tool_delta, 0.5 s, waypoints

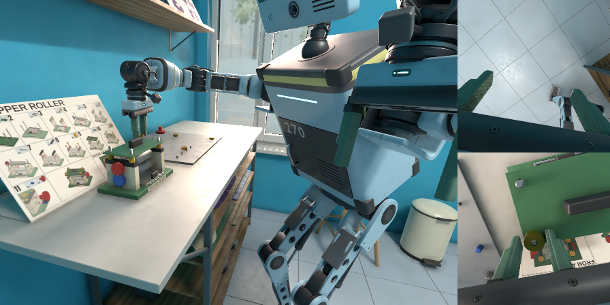R -304 223 831, -1 100 1, -25 1 -97, 34. L 190 103 265, -14 98 -15, -42 8 90, 110. Base. Camera 370, 1 32 95, 100 -4 0

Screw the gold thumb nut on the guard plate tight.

R500500500500500498466 L500500500 B500500500
